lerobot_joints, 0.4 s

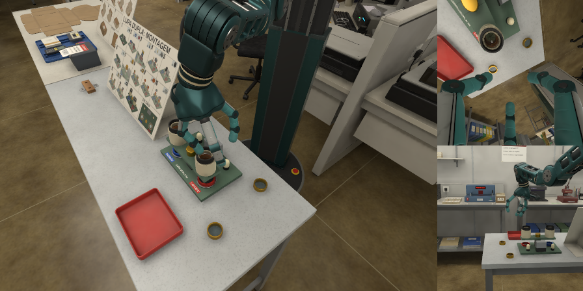R joints -3 50 52 -18 -95 -99, 642 49 213, 1 37 -93, -20 91 36, 71, tips 0 -44 152, 38 22 152, -38 22 152. Torso joints 829. Base. Camera 944 221 588, -60 -33 -73, -50 87 1
{"j1.pos": -3.0, "j2.pos": 49.9, "j3.pos": 52.4, "j4.pos": -18.3, "j5.pos": -95.1, "j6.pos": -99.5, "grip.pos": 48, "thumb_x.pos": 0.0, "thumb_y.pos": -44.3, "thumb_z.pos": 152.2, "index_x.pos": 37.8, "index_y.pos": 21.8, "index_z.pos": 152.1, "middle_x.pos": -37.8, "middle_y.pos": 21.8, "middle_z.pos": 152.1, "t1.pos": 829.4, "forward.pos": 0.0, "left.pos": 0.0, "turn_left.pos": 0.0}

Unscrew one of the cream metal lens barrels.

{"j1.pos": 0.0, "j2.pos": 45.0, "j3.pos": 58.0, "j4.pos": -23.0, "j5.pos": -93.3, "j6.pos": -113.6, "grip.pos": 48, "thumb_x.pos": 0.0, "thumb_y.pos": -43.9, "thumb_z.pos": 152.7, "index_x.pos": 38.0, "index_y.pos": 22.5, "index_z.pos": 152.2, "middle_x.pos": -37.9, "middle_y.pos": 22.4, "middle_z.pos": 152.2, "t1.pos": 829.5, "forward.pos": -0.1, "left.pos": 0.0, "turn_left.pos": 0.0}
